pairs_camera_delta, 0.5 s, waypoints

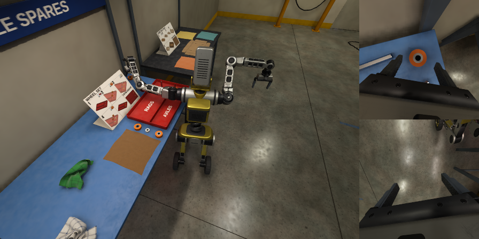R 697 -283 1430, 0 68 74, -99 -10 9, 110. L -509 -473 1701, -29 37 89, 75 -49 44, 83. Base. Camera 1005, 0 -68 -74

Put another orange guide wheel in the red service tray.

R: position x=+0 y=+0 z=+0 | L: position x=-13 y=+23 z=+42 rotation rx=+0.1 ry=+0.0 rz=+0.0 | base forward=+0 left=+0 turn_left=+0.0
